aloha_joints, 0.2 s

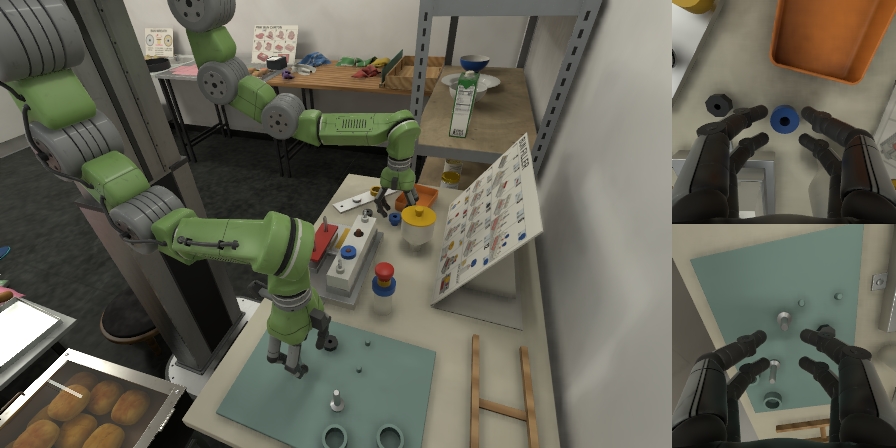R joints 9 -3 35 76 128 138 38, 489 -257 94, 0 0 -100, 15 99 0, 37, tips 18 -27 147, 18 26 147, -18 26 147, -18 -26 146. L joints 8 2 44 46 143 113 -45, 539 264 47, 0 0 -100, 100 0 0, 36, tips 18 26 146, 18 -26 147, -18 -26 147, -18 27 147. Torso joints 794. Camera 682 -530 633, -31 72 -62, 93 35 -5
[0.146, 0.042, 0.770, 0.801, 2.500, 1.964, -0.792, 0.29, 0.018, 0.026, 0.146, 0.018, -0.026, 0.147, -0.018, -0.026, 0.147, -0.018, 0.027, 0.147, 0.149, -0.054, 0.605, 1.329, 2.232, 2.404, 0.660, 0.29, 0.018, -0.027, 0.147, 0.018, 0.026, 0.147, -0.018, 0.026, 0.147, -0.018, -0.026, 0.146, 0.794]

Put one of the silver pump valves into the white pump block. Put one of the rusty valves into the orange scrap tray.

[0.137, -0.050, 0.902, 0.856, 2.420, 2.108, -0.862, 0.29, 0.018, 0.027, 0.146, 0.018, -0.026, 0.147, -0.018, -0.026, 0.147, -0.018, 0.026, 0.147, 0.149, -0.055, 0.606, 1.330, 2.232, 2.405, 0.659, 0.29, 0.018, -0.026, 0.147, 0.018, 0.027, 0.147, -0.018, 0.026, 0.147, -0.018, -0.025, 0.147, 0.794]
